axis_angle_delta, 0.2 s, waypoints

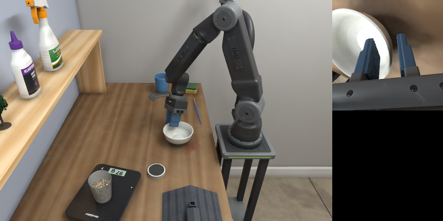R 272 -98 50, 18 39 -91, 40 -87 -29, 28. Camera 296 791 698, 0 -83 -55, -100 0 0

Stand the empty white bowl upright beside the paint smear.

position: -0.2 -0.7 3.1
